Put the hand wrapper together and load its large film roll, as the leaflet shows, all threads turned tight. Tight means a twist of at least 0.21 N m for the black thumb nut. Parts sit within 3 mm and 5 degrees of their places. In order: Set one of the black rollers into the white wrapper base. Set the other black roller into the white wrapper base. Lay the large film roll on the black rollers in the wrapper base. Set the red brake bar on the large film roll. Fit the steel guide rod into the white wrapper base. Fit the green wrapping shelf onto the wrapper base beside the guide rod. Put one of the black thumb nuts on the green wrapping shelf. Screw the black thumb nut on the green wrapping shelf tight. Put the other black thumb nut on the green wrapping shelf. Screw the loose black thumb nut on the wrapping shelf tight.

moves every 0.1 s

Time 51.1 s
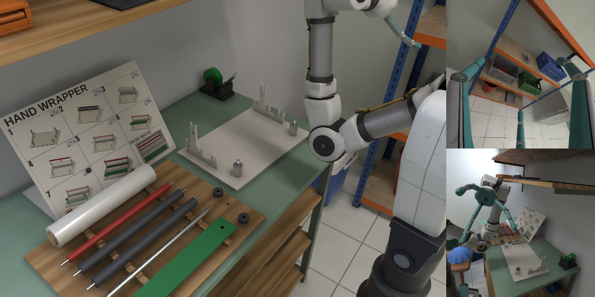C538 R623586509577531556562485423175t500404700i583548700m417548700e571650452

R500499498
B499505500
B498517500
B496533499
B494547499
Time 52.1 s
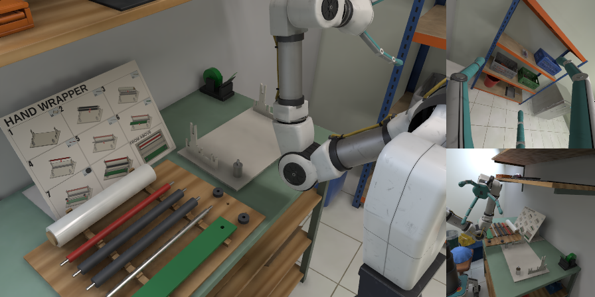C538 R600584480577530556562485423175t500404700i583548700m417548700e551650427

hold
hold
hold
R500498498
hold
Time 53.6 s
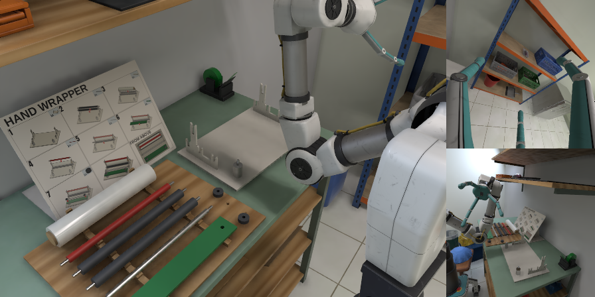C538 R603585483577531555562485423175t500404700i583548700m417548700e554651431

R493495496499499493500t500512500i490494500m510494500e505506497
R488492494499498488500t500512500i490494500m510494500e497510479
R483489493498497483500t500511500i491495500m509495500e498513473
R480486492498497478500t500511500i490495500m510495500e507517478
R477484492498496474500t500511500i490495500m510495500
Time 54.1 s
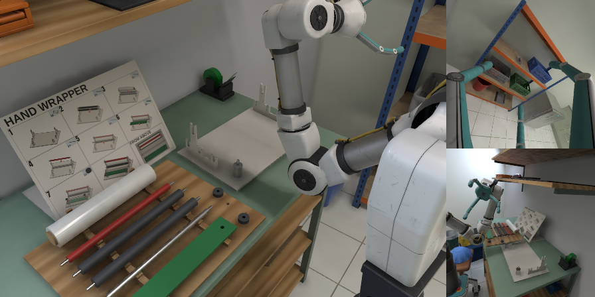C538 R597581482580516557559471425139t500424700i566538700m434538700e555654426

R473484490498496471500t500511500i491495500m509495500
R468485488497495469500t500511500i491494500m509494500
R463487486497495467500t500511500i491494500m509494500
R459489485497495467500t500511500i490494500m510494500
R457492483497495466500t500511500i490494500m510494500
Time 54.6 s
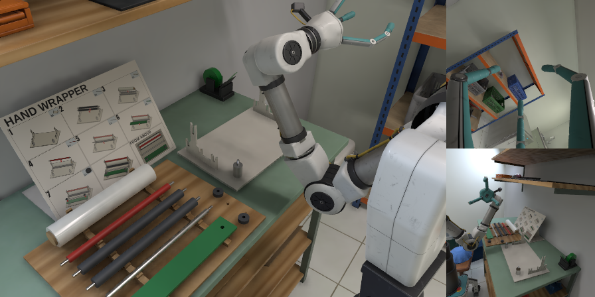C538 R584574478576484563546444430104t500442700i551529700m449529700e565664420

R455496482497495466500t500511500i490494500m510494500
R454500480497495466500t500512500i490494500m510494500
R453503478497495466500t500512500i490494500m510494500
R452507477497495466500t500512500i490494500m510494500
R451510475498494466500t500511500i489494500m511494500
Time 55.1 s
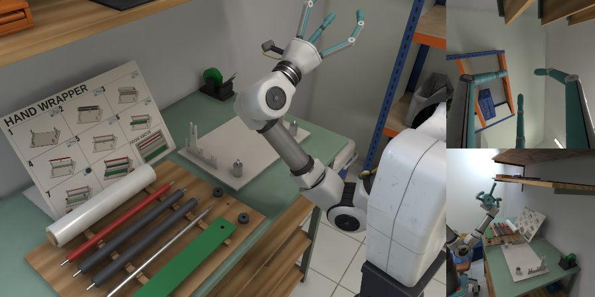C538 R564573471557455569519426436067t500462700i535520700m465520700e578673413

R451514473498494466500t500505500i495498500m505498500
R451517472498494466500t500504500i495497500m505497500
R452521471499494466500t500505499i495497499m505497499
R453523469499494466500t500512498i486492497m514492497
R455526468500494466500t500503499i496498499m504498499
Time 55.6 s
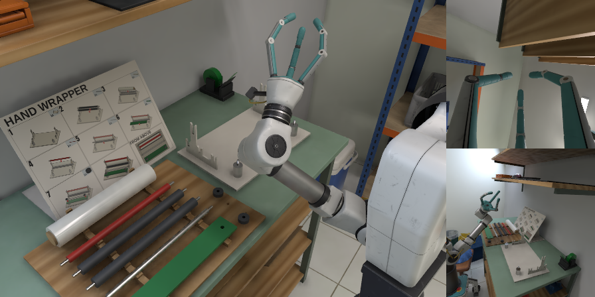C538 R542579460525437574488423438038t500474698i522513698m478513698e594679406

R456528468500494467500t500496501i503502501m497502501
R458530468500493467500
R459532468500493466500
R461533469500493466500t500499500
R462533470501493466500
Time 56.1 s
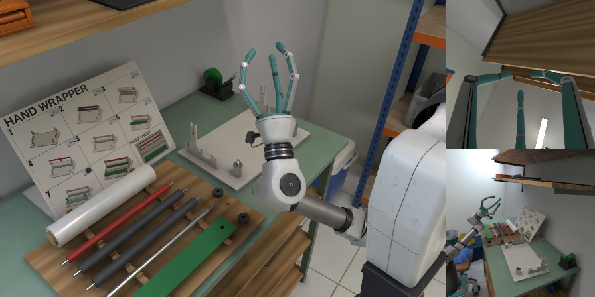C538 R523592448487434574460435436051t500468700i528516700m472516700e609681400

R462534472501492467500
R463534474501492467500e531499490
R463533475501491467500e528499490
R464532478502491467500
R463531480502490466500
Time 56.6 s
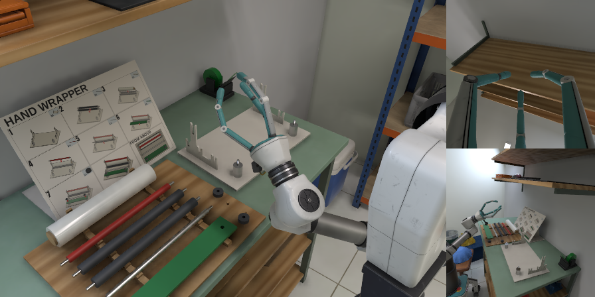C538 R506606438451448570443459429052t500468700i528516700m472516700e621681395

R462531482503490466500
R460529483503490467500
R459528484504489468500
R459525484504488468500e487498461
R459524484505488469500e480500479
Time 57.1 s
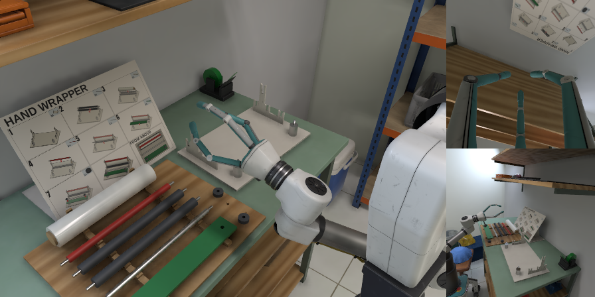C538 R488620432424474559442489420052t500468700i528516700m472516700e622681381

R459522483506487469500e474502507
R458523481507486469500e469504534
R458523478508485468500
R460524475508484468500
R463524473509484468500
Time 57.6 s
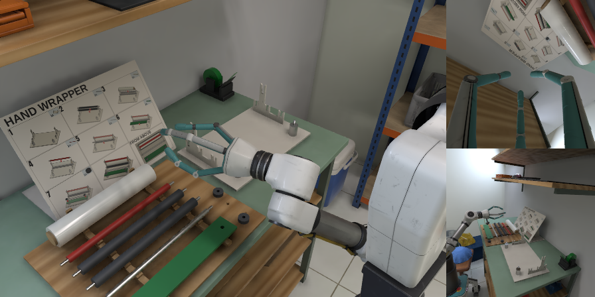C538 R471631424409504542459518411052t500468700i528516700m472516700e609682392

R466524471510483469500
R470523470511483470500
R474523470511483470500
R478523471512483471500
R482523471512484471500
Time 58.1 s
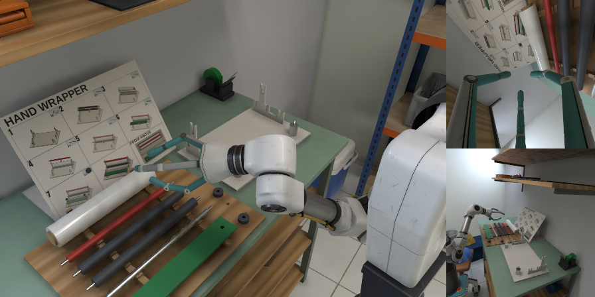C538 R459643411410536525492543410052t500468700i528516700m472516700e591677409

R485524472513484471500e452477530
R489524473513485471500
R492526476513485471500
R495526477513486471500
R498527479513486470500
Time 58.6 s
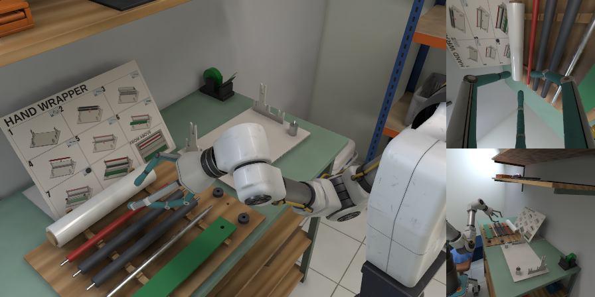C538 R456655401426565517529554421052t500468700i528516700m472516700e573669418

R500526480513487470500
R503526482512488471500
R504525483511490472500
R505522484509492474500
R504519485508493476500e468473507
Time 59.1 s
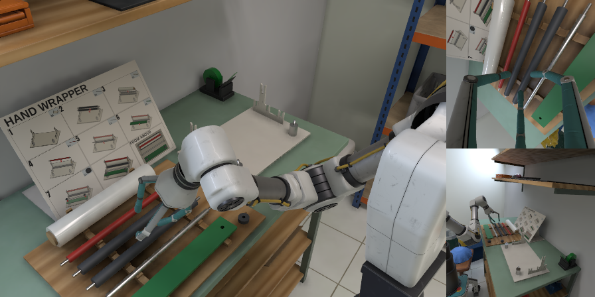C538 R459667395453586520560548436052t500468700i528516700m472516700e557660417

R505516487506495480500e469465524
R504514490505496483500e472460534
R504510494503498488500e478465530
R503506496502499492500e486474522
Re493484514
